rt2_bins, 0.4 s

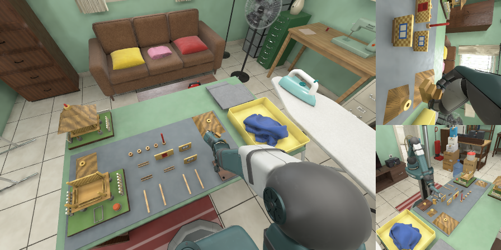R 228 566 137, 62 35 -70, -48 87 0, 24, tips 15 27 124, 21 66 125, 4 66 125. Base. Head 71 54. Camera -34 242 803, 18 55 -81, 95 -32 0

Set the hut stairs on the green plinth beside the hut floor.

0 128 128 128 128 128 128 230 128 128 128 128 128 128 128 128 128 130 128 134 128 128
